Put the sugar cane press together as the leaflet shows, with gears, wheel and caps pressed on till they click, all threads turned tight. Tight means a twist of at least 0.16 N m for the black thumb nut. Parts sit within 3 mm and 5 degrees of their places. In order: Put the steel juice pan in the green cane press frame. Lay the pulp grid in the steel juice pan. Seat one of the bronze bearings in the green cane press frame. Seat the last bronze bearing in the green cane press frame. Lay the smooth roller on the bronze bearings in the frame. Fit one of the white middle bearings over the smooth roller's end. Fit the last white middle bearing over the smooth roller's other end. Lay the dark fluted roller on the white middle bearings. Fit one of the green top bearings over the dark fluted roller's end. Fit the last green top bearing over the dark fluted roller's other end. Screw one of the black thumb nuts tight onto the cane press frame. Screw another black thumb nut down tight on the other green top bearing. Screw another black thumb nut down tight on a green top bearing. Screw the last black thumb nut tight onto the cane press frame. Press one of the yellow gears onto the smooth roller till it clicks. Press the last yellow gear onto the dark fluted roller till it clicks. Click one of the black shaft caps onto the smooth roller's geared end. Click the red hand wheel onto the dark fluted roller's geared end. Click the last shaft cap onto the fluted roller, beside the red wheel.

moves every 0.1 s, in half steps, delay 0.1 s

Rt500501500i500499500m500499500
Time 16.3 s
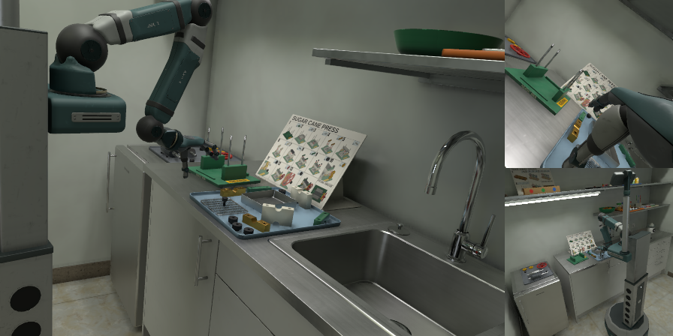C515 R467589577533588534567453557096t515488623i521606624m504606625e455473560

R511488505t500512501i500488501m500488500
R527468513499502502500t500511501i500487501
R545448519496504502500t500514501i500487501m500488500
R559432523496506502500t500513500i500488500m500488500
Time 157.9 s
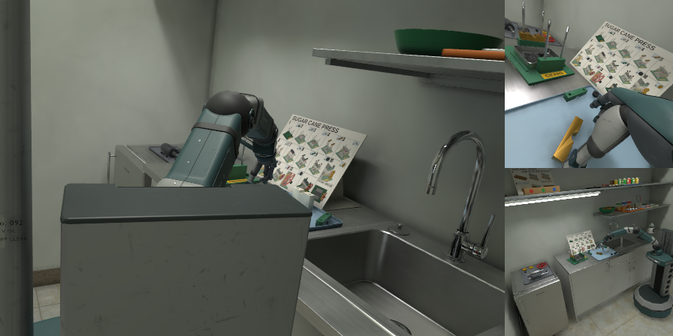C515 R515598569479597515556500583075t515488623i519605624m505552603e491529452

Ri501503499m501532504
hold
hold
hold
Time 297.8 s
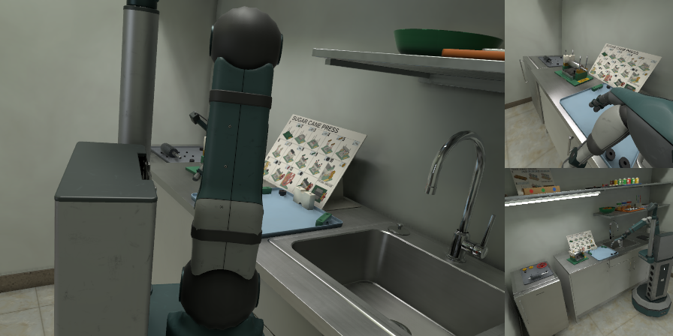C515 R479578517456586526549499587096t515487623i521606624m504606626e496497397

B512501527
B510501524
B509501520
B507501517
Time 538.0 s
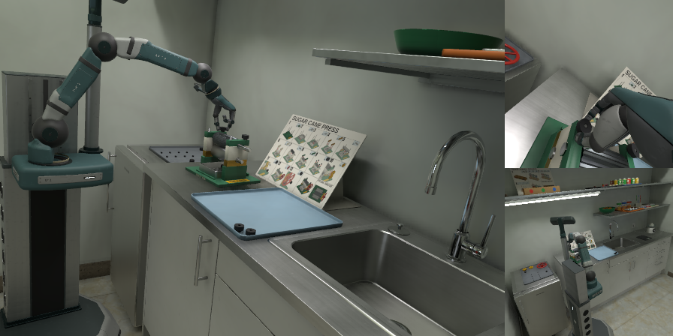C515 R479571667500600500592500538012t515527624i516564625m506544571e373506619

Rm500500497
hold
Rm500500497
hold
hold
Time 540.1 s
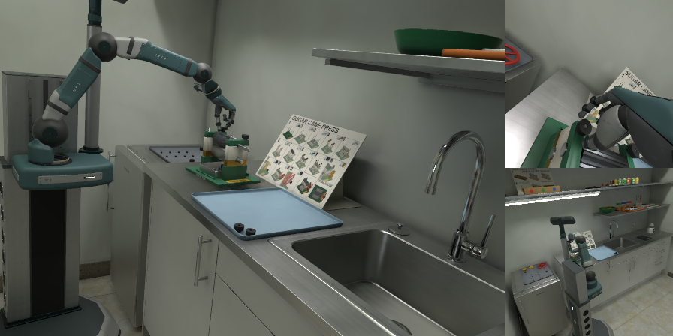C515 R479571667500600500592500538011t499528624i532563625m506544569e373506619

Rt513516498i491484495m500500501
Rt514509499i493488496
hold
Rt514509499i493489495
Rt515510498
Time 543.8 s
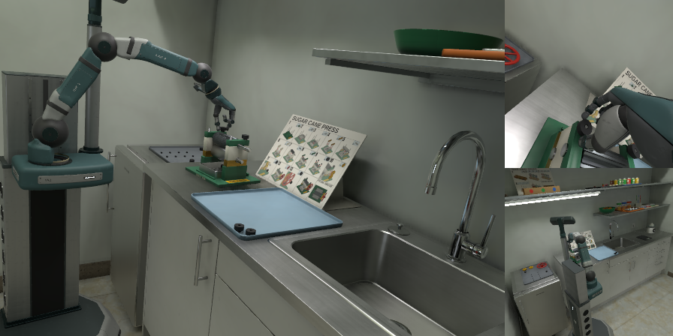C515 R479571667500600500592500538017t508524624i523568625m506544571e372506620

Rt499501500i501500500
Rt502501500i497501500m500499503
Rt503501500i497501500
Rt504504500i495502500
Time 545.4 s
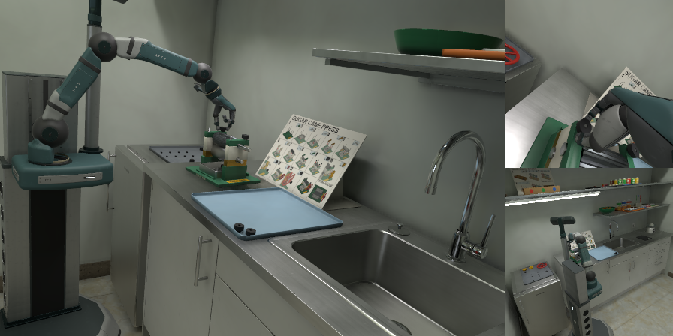C515 R479571667500600500592500538013t515526624i516565625m506544571e373506619

Rm500500497
Rm500500497
Ri501492498m500500497
Rt501509498m500500497
Rm500500497
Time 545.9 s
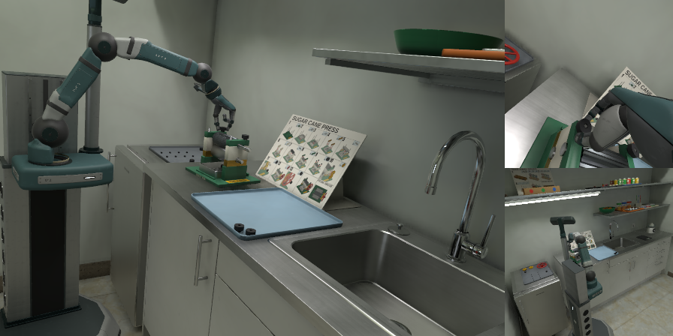C515 R479571667500600500592500538013t515526624i516565625m507544567e373506619

Ri501491498m500500497
Rt501510498m500501498
hold
Rm500501499
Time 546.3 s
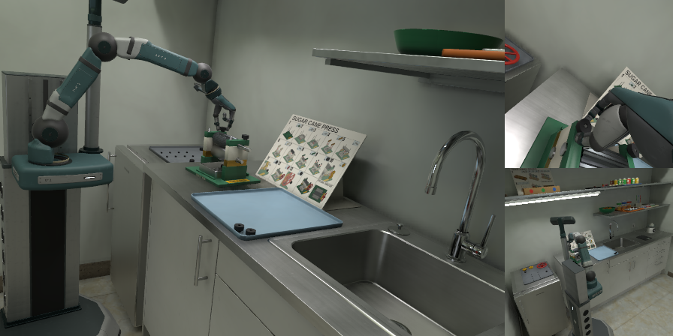C515 R479571667500600500592500538013t515526624i515564625m507544563e373506619

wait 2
Rt501513497i502488497m500500501
Rt500499500i500501500m500500502
Rt500495500i501505500m500499503
Rt495496500i505504500m500500503
Rt488500500i511500500m500500503
Rt484506500i514495500
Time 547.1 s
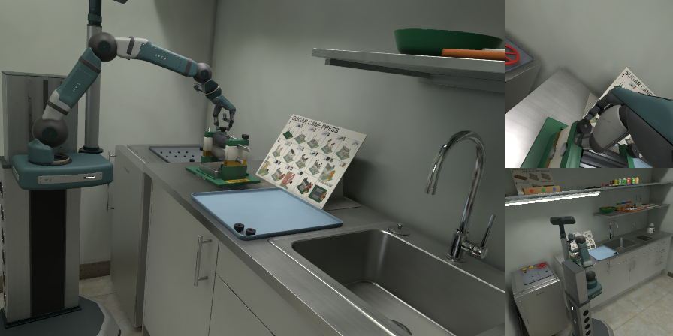C515 R479571667500600500592500538018t514523625i517568625m507544566e372506619

Rt486508500i512492500m500500502
Rt496510500i505491499
Rt506513499i496487497
Rt513516498i491484495m500500501
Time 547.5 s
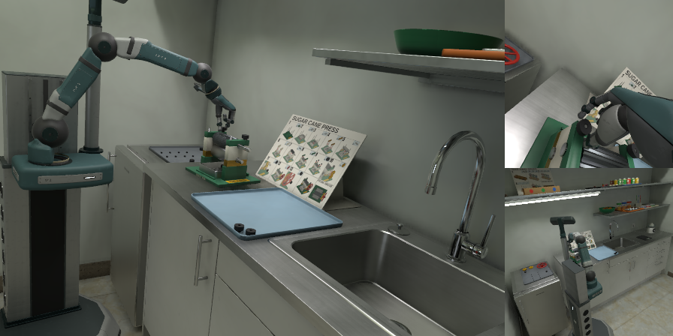C515 R479571667500600500592500538008t497530625i532561625m507545568e373506619

Rt514510499i492488496
Rt514508499
Rm500500501
Rt514510498i494488495
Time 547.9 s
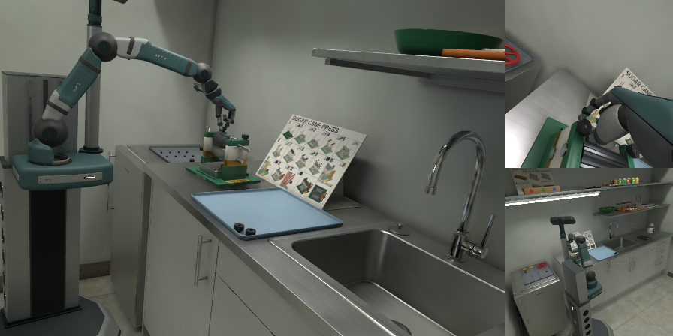C515 R479571667500600500592500538003t501534624i528559625m507545569e373506619

Rt515510498
Rt516510497i494488494
Rt516511497i494488494
Rt517511497
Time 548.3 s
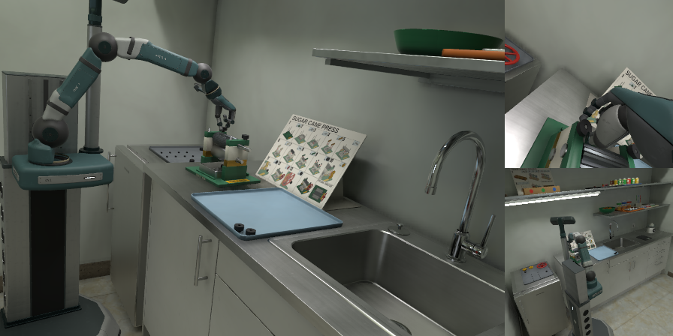C515 R479571668500600500592500538004t501533623i525559625m507545570e373506620

Ri496488495
Rt509494502i497504501
Rt509492502i499507501
Rt508491502i500508500
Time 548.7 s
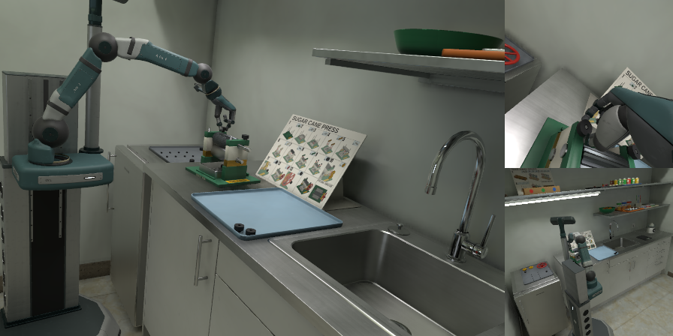C515 R479571668500600500592500538008t502530623i520562625m507545570e373507620

Rt502495501i503504500
Rt494500500i507500500
Rt490504500i510496500
Rt490507500i510493500
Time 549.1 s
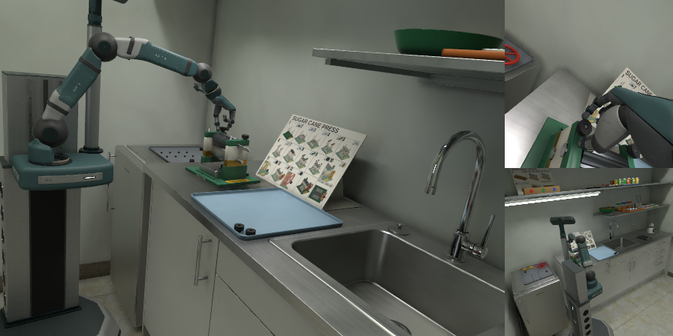C515 R479571667500600500592500538017t505524625i525567625m507545570e372506620

Rt495508500i505493499
Rt504511500i498489498
Rt511515499i492485496
Rt513515498i491485495
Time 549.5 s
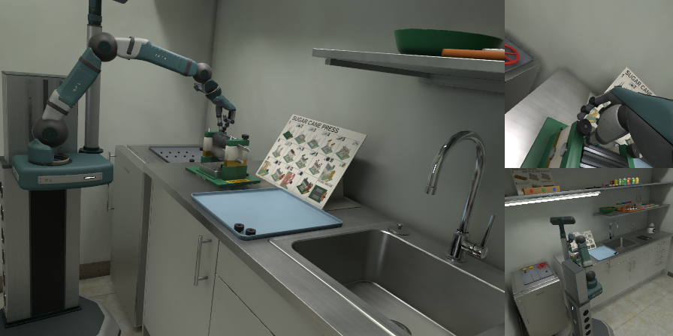C515 R479571667500600500592500538003t500533625i531558624m507545570e373506619

Rt514509499i493489496
Ri493489496
hold
Rt514509498i493489495
Rt515510498
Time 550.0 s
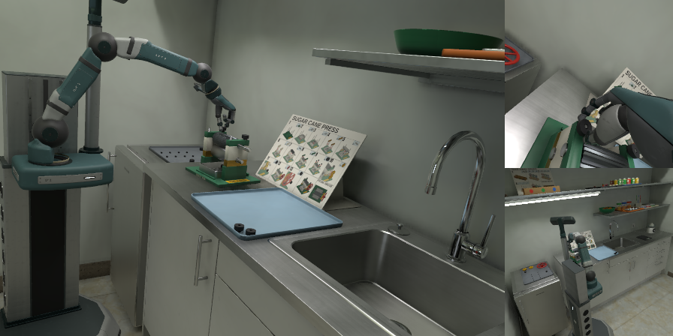C515 R479571667500600500592500538003t501533624i528558625m507545570e372506619

Ri493489495
Rt516511498
hold
Rt516511498i497489495
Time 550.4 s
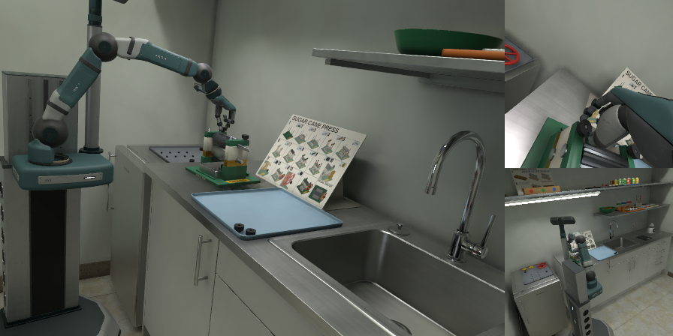C515 R479571668500600500592500538004t501533624i524560625m507545570e373506620

Rt505495501i501504500
Rt503492501i502507500
Ri503506500
Rt499497501i504502500
Rt495502500i506498500
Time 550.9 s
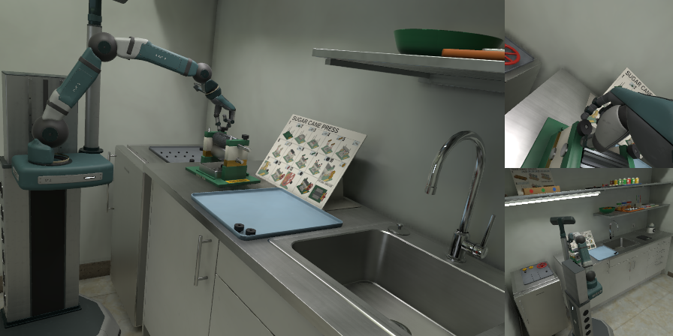C515 R479571668500600500592500538014t504526624i525565625m507545570e372506620

Rt493505500i506495500
Rt495506500i504495500
Rt502508500i499492499
Rt510513499i494488497
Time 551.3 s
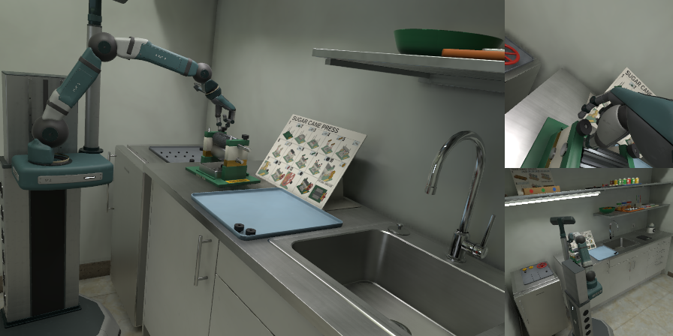C515 R479571667500600500592500538009t497529624i532562625m507545570e373506619

Rt513516498i491484495
Rt514509499i493488496
hold
hold
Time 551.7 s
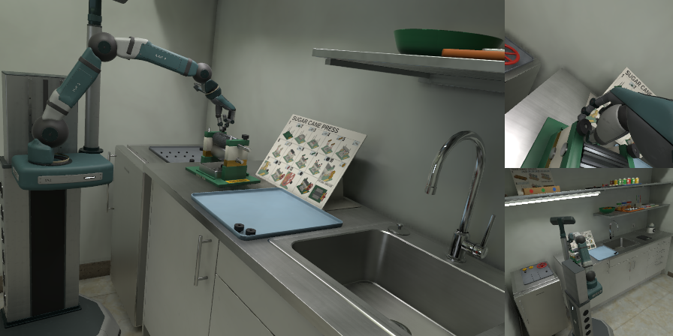C515 R479571667500600500592500538002t501534624i529557625m507545570e372506619

Ri493489495
Rt514509499
hold
hold
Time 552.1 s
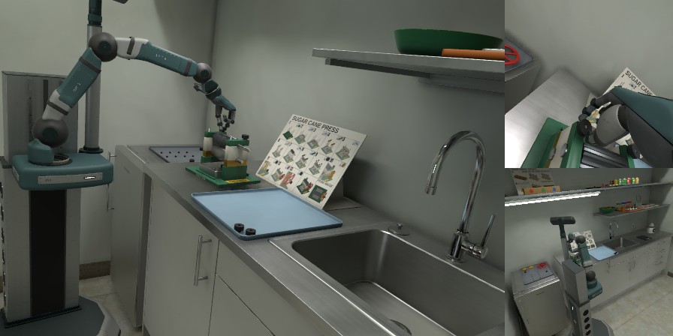C515 R479571668500600500592500538003t500533624i527559625m507545570e372506619

Rt515510499i496489496
hold
Rt502497501i500502500
Rt500494501i502505500
Ri503505500
Rt499496500i503503500
Rt497500500i503500500
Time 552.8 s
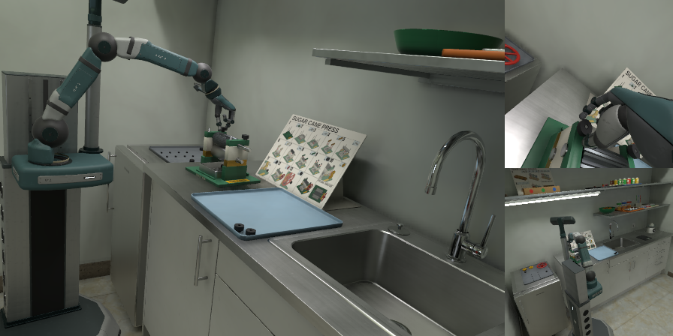C515 R479571668500600500592500538011t500528625i529563625m507545570e372506620

Rt496502500i503498500
Rt497503500i503497500
Rt501505500i500495499
Rt508510500i495490498
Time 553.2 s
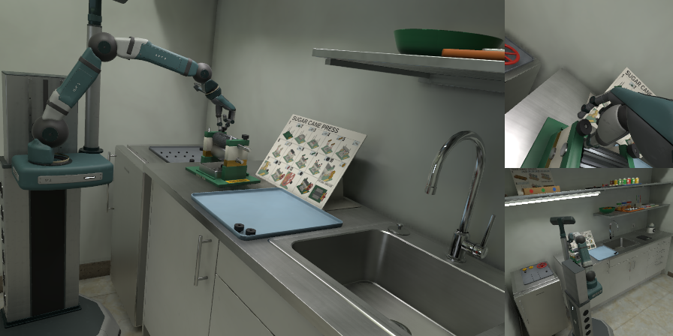C515 R479571667500600500592500538008t496530624i532562625m507545570e373506619

Rt513515499i491485496
Rt515510499
hold
hold
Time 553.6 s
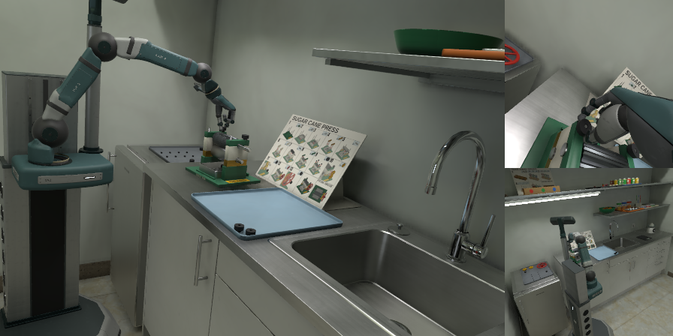C515 R479571667500600500592500538002t501534625i529558625m507545570e372506619

R500500498
Ri494489495
hold
Rt514509499
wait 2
Rt501499500i500501500
Rt499497500i502503500
Rt498496500i503504500
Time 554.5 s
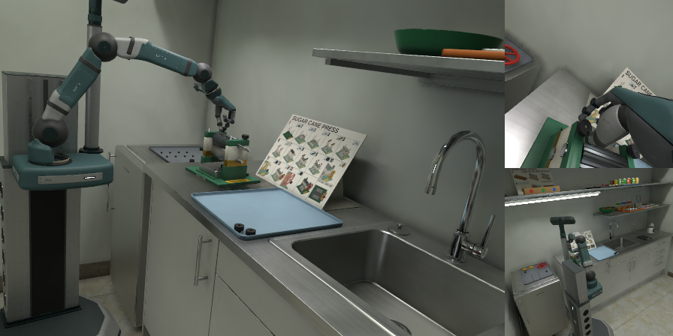C515 R479571667500600500592500538004t500533624i528559625m507545570e372506619

hold
Rt498498501i502501500
Rt498500501i502499500
Rt498502500
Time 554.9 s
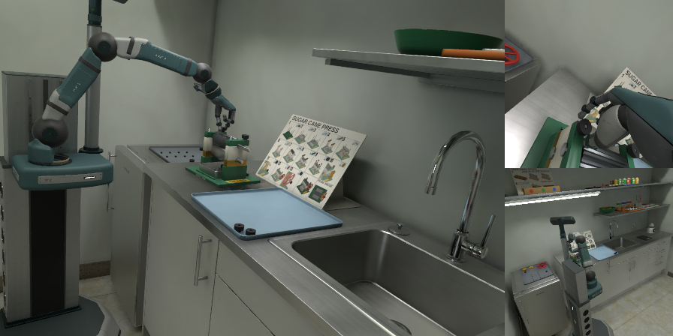C515 R479571667500600500592500538010t498529624i531562625m507545570e372506619

Rt500503500i501497500
Rt505507500i497493499
Rt510513499i492487496
Rt513515498i490485495
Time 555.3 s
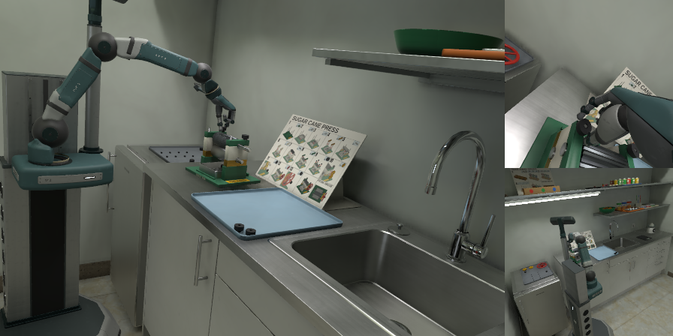C515 R479571667500600500592500538003t499533625i531558625m507545570e372506619

Rt514509499i493488496
Ri494489496
hold
hold
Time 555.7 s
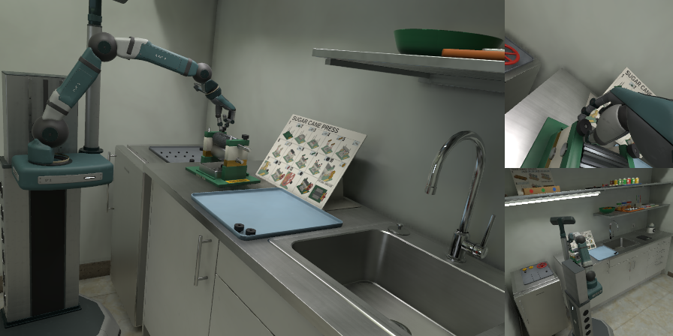C515 R479571667500600500592500538003t501534624i529558625m507545570e372506619

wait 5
Rt509511498
Rt502504500i499496498
Rt497497500i503503500
Rt498495500i503505500
Rt503493500i498507500
Rt509492500i491508500
Rt514492500i486507500
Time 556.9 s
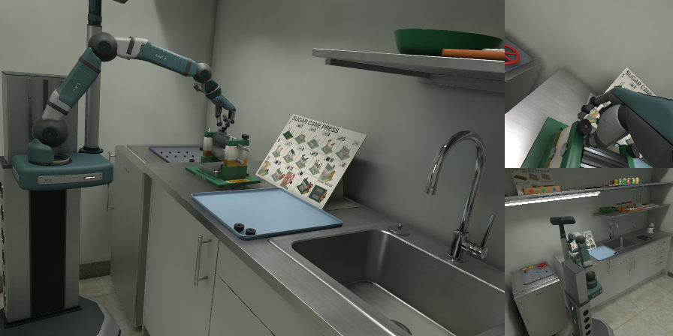C515 R479571667500600500592500538009t499529624i531562625m507545570e372506619

Rt499500500i501500500
Rt501501500i500501500m500500502
Rt506500500i495503500m500499505
Rt510498500
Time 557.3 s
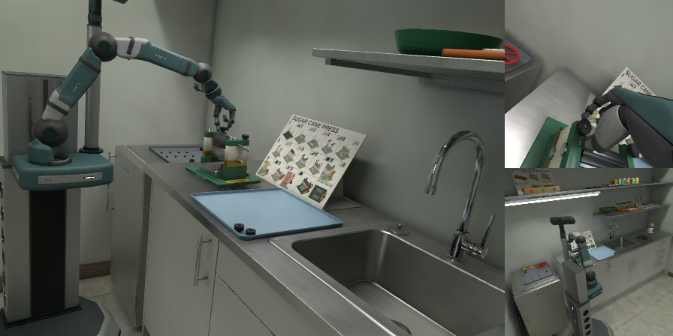C515 R479571667500600500592500538016t505525624i525567625m507544570e372506619

Rt507508500i493500500
Rt502507500
Rt501503500i499497500
Rt501500499i500496500
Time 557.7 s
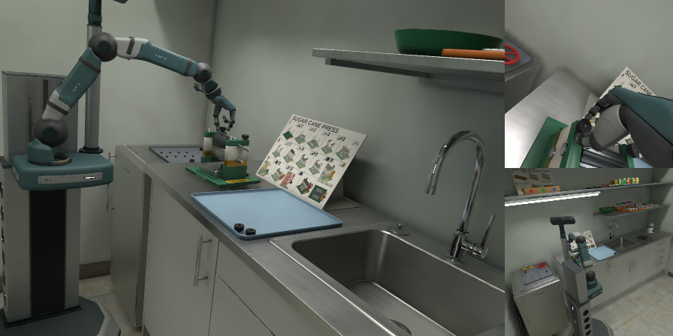C515 R479571667500600500592500538015t514527625i516569625m507543574e372506619

Ri500496500
Ri500496500
Ri500498500
Rt501506499i500497499m500500499
Rt501510498i501493498m500500497
Rt501513497i501490497
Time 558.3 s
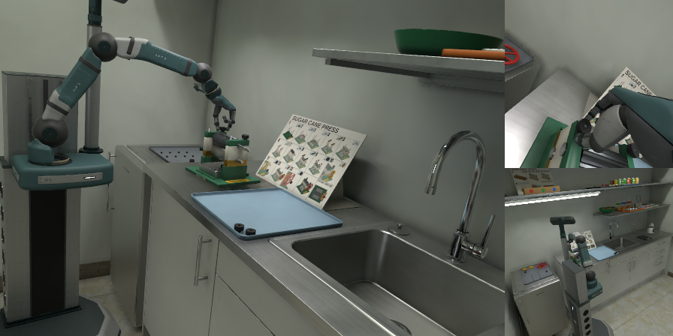C515 R479571667500600500592500538013t515526624i515565625m507543574e373506619

Ri501490497m500500497
Rt502512497m500500497
Rt502509498i501493498m500500497
Rt501507499i501495499m500500497
Rm500500497
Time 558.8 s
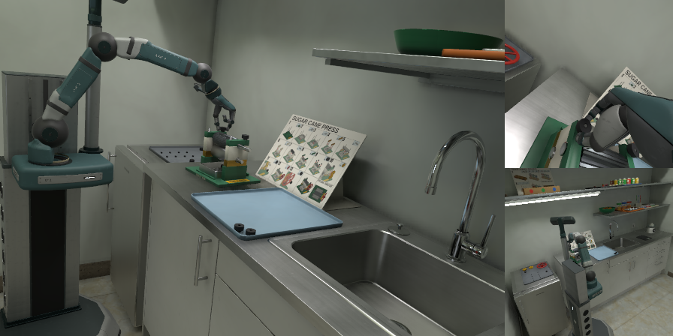C515 R479571667500600500592500538012t514527624i515564625m507544570e372506619

Rm500500497
Rm500500497
hold
Rm500501498
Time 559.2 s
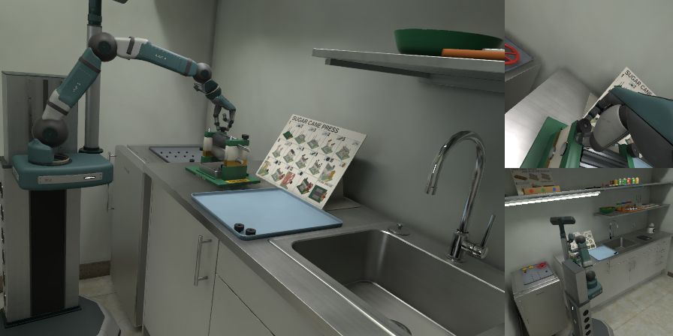C515 R479571667500600500592500538012t514527624i515565625m507544566e372506619

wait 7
Rt501513497i502488497m500500501
Rt500499500i500501500m500500502
Rt499495500i501505500m500500503
Rt494496500i505504500m500500503
Rt488500500i511500500
